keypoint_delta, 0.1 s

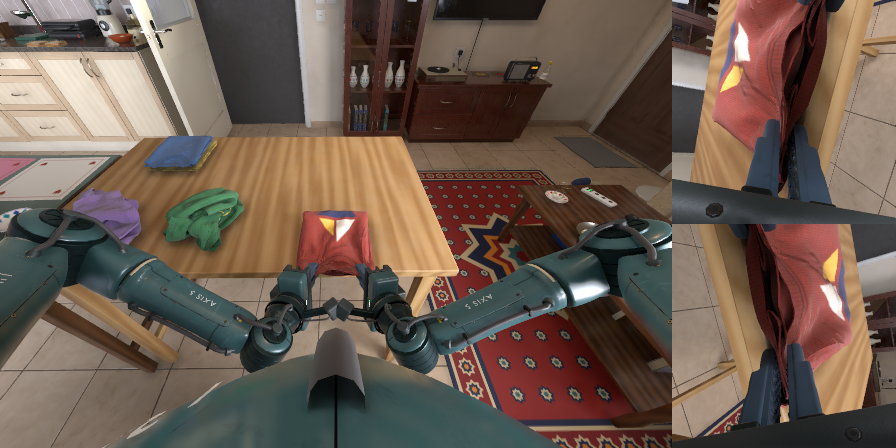R 56 461 311, -26 41 88, 0 -91 42, 8. L -51 461 313, 24 40 89, 1 91 -41, 8. Base. Head 0 45. Camera 1281, 0 71 71, 100 0 0

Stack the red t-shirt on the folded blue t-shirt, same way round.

R500473504502499499501508496 L500473503500499500500508497 B500500500
